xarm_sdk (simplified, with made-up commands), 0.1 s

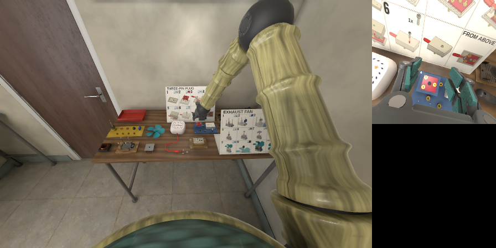R 903 -179 100, 61 -3 -79, -5 -100 0, 66. Camera 134 -8 709, 75 -7 -66, -9 -100 0
arm.set_servo_cartesian([902.5, -178.6, 100.5, 179.8, -37.9, -2.7])
arm.set_gripper_position(500)

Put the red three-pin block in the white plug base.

arm.set_servo_cartesian([906.7, -179.2, 91.0, 179.3, -38.3, -2.3])
arm.set_gripper_position(409)
